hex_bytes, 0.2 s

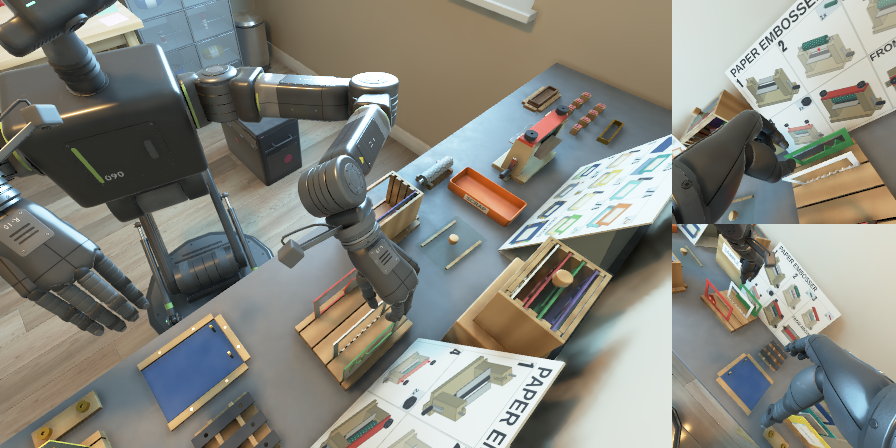R -292 403 200, 0 100 0, 85 0 -52, 96, tips 15 -12 123, 21 106 124, 4 106 125, -13 107 122, -28 104 102. L 81 520 216, 7 100 -6, -74 9 67, 8, tips 15 -30 125, 15 -63 126, 6 -44 74, -10 -40 66, -21 -39 60. Base. Camera 675, 1 80 60, 100 -1 0

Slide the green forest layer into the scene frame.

7F680380480080080000080080080080080080080080080080080080080080080090F7828D281E8117FDE9B800800800800800800800800800800800800800800800800800800
